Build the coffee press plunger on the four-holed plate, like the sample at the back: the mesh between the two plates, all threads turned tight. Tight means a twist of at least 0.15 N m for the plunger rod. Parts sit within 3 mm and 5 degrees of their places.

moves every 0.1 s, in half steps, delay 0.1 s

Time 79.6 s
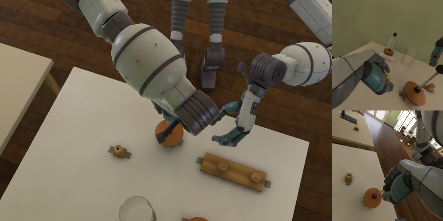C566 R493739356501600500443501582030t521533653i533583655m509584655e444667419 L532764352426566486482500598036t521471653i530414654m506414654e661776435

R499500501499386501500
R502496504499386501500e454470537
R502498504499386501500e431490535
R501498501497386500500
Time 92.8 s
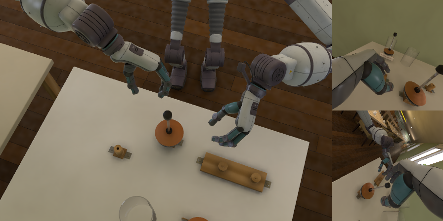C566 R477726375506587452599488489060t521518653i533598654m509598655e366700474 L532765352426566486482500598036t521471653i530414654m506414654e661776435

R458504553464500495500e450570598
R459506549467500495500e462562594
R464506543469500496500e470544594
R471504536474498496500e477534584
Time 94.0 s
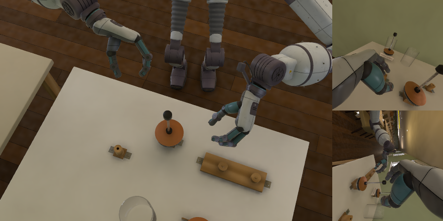C566 R465727388509564424598480495060t521518653i533598654m509598655e355717505 L532765352426566486482500598036t521471653i530414654m506414654e661776435

hold
hold
hold
hold
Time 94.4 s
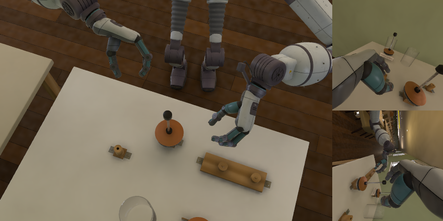C566 R465727388509564424598480495060t521518653i533598654m509598655e355717505 L532765352426566486482500598036t521471653i530414654m506414654e661776435

hold
hold
hold
hold
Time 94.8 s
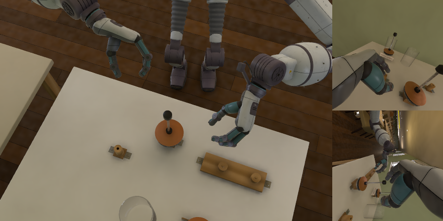C566 R465727388509564424598480495060t521518653i533598654m509598655e355717505 L532765352426566486482500598036t521471653i530414654m506414654e661776435

done
